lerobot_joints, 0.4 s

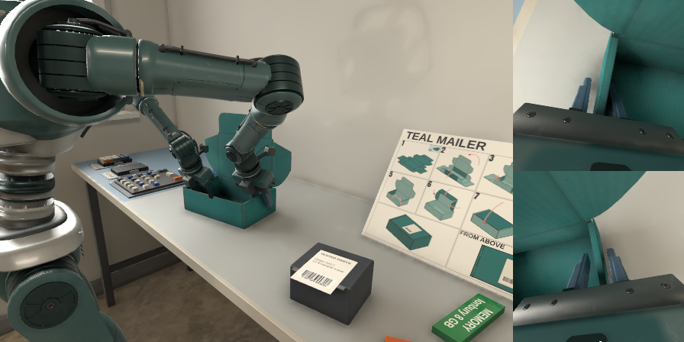R joints 84 26 -121 94 45 -47 83, 529 -98 48, 49 10 -87, 20 -98 0, 30. L joints 81 23 -124 99 43 -66 109, 478 132 21, 46 17 -87, 19 -98 -9, 26. Torso joints 480. Base. Camera -92 -775 422, 63 72 -29, 75 -66 -2
{"right_j1.pos": 83.7, "right_j2.pos": 26.2, "right_j3.pos": -120.8, "right_j4.pos": 93.9, "right_j5.pos": 44.8, "right_j6.pos": -47.3, "right_j7.pos": 82.9, "right_grip.pos": 28, "left_j1.pos": 81.2, "left_j2.pos": 23.2, "left_j3.pos": -124.0, "left_j4.pos": 98.7, "left_j5.pos": 42.6, "left_j6.pos": -65.6, "left_j7.pos": 108.8, "left_grip.pos": 23, "t1.pos": 479.7, "forward.pos": 0.0, "left.pos": 0.0, "turn_left.pos": 0.0}

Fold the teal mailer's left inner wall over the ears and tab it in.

{"right_j1.pos": 83.8, "right_j2.pos": 26.3, "right_j3.pos": -120.8, "right_j4.pos": 93.8, "right_j5.pos": 44.9, "right_j6.pos": -47.2, "right_j7.pos": 82.8, "right_grip.pos": 28, "left_j1.pos": 82.6, "left_j2.pos": 27.0, "left_j3.pos": -122.2, "left_j4.pos": 103.9, "left_j5.pos": 38.9, "left_j6.pos": -65.6, "left_j7.pos": 111.7, "left_grip.pos": 23, "t1.pos": 479.6, "forward.pos": 0.0, "left.pos": 0.0, "turn_left.pos": 0.0}
